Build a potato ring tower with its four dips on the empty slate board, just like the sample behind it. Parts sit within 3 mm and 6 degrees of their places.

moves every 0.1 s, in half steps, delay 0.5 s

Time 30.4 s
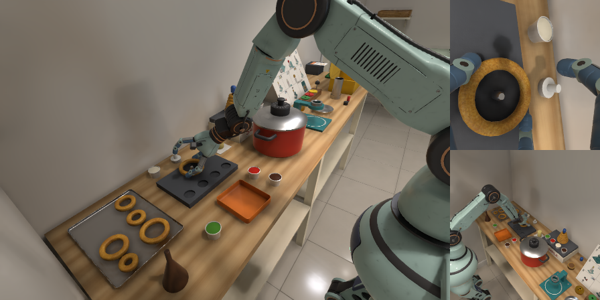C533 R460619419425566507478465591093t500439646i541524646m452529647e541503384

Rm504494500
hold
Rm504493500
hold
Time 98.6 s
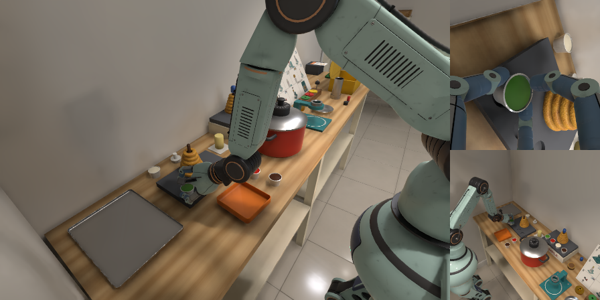C533 R463621386431561538515461591032t500472646i513507641m475516646e530498357

hold
hold
hold
hold
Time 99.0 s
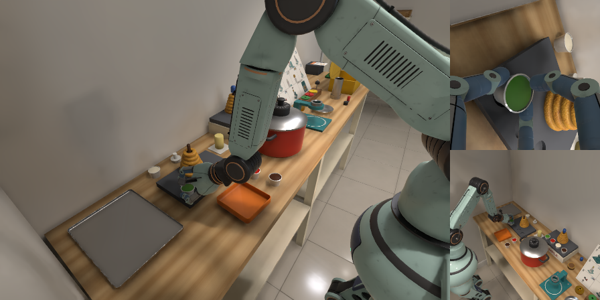C533 R463621386431561538515461591032t500472647i513507641m475516646e530498357

R499502502
R501504502
R502508501
R500510500
R500500500
hold
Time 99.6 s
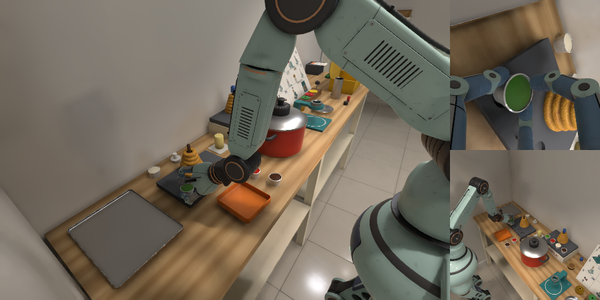C533 R463621386431561538515460591032t500472647i513507641m475515646e530498357

Rm509484495
hold
hold
hold
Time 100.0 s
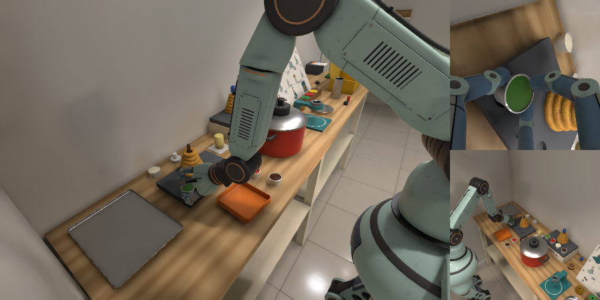C533 R463621386430561538515461591032t500472646i513507641m475516646e530498357

hold
R498502501
R498504501
R499506502
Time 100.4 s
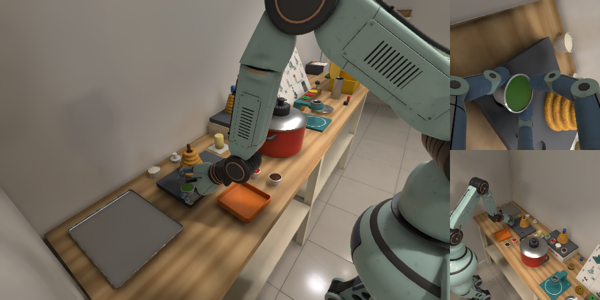C533 R463621386431561538515461591032t500472646i513507641m474515646e530498357

R498510501
R498512501
R499500502
hold
hold
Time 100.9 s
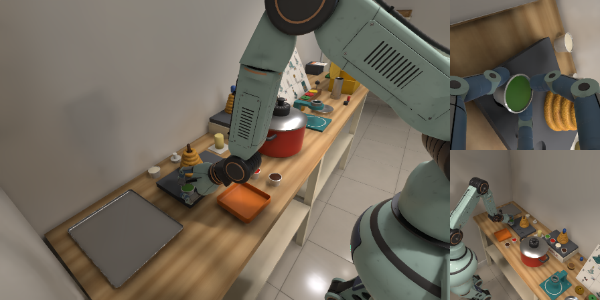C533 R463621386431561538515461591032t500472646i513507641m474515646e530498357

R498500499
hold
hold
R500496500505500497500
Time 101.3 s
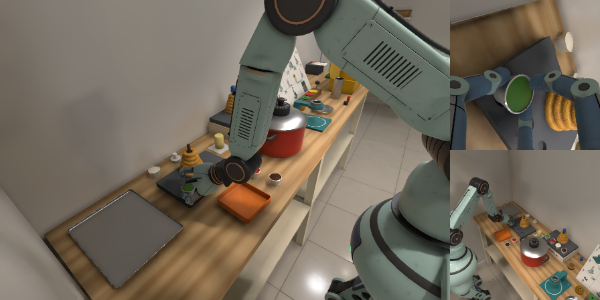C533 R463621386431561538515461591032t500472646i513507641m474515646e530498357

R500494500508500494500
R502494501508500494500m512486494
R502496501508500494500
R501498498507500496500
hold
